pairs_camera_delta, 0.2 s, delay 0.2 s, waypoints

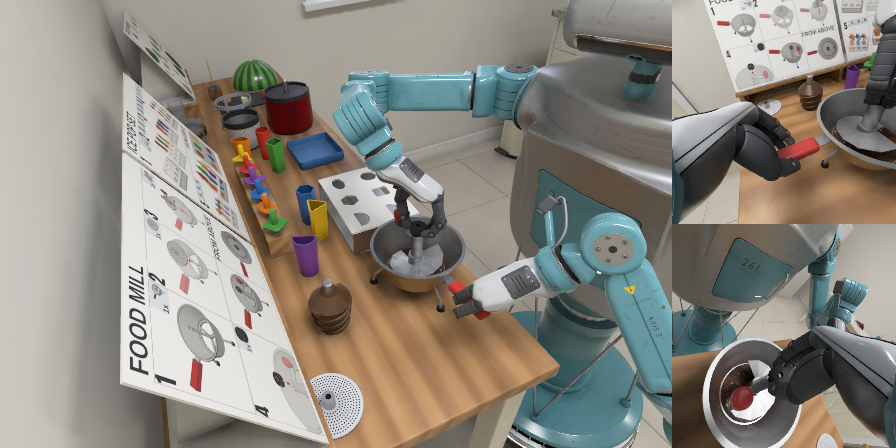R 149 4 739, 8 78 63, 83 30 -47, 20, tips 15 28 124, 25 63 126, 7 64 125. L 217 124 662, -15 40 90, 89 -34 30, 18, tips 15 -27 124, 23 -60 126, 6 -60 125. Base. Camera 1404, -8 -77 -63

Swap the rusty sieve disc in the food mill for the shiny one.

R: position x=+0 y=+0 z=+0 rotation rx=-3.6 ry=-36.6 rz=-29.2 grip=-14 thumb thumb_x=+3 thumb_y=+22 thumb_z=-8 index index_x=-3 index_y=-13 index_z=-4 middle middle_x=-1 middle_y=-12 middle_z=-5 | L: position x=+0 y=+0 z=+0 grip=-14 thumb thumb_x=+3 thumb_y=-25 thumb_z=-8 index index_x=-2 index_y=+14 index_z=-5 middle middle_x=-1 middle_y=+10 middle_z=-4 | base forward=+0 left=+0 turn_left=+0.0
